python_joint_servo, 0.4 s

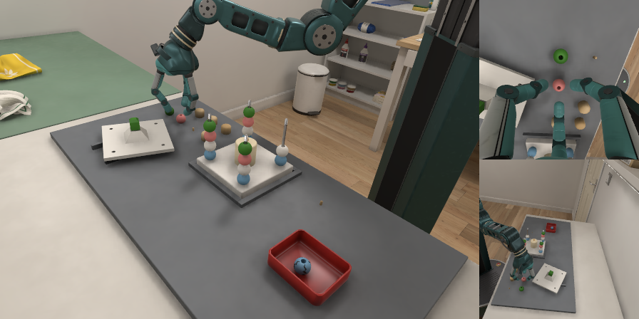R joints -5 23 84 7 -68 169, 571 56 62, 0 0 -100, -96 -27 0, 40, tips 0 -28 153, 24 14 152, -24 14 152. Torso joints 717. Base. Camera 425 835 429, -1 -83 -56, -100 -2 5
arm.servo_j([-0.088, 0.396, 1.472, 0.127, -1.181, 2.949])
arm.gripper.move(0.040)
arm.move_thumb(0.000, -0.028, 0.153)
arm.move_index(0.024, 0.014, 0.152)
arm.move_middle(-0.024, 0.014, 0.152)
torso.move(0.717)
base.move(0.000, 0.000, 0.000)

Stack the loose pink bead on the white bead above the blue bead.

arm.servo_j([-0.097, 0.385, 1.415, 0.120, -1.113, 2.957])
arm.gripper.move(0.032)
arm.move_thumb(0.000, -0.022, 0.152)
arm.move_index(0.020, 0.012, 0.152)
arm.move_middle(-0.020, 0.012, 0.152)
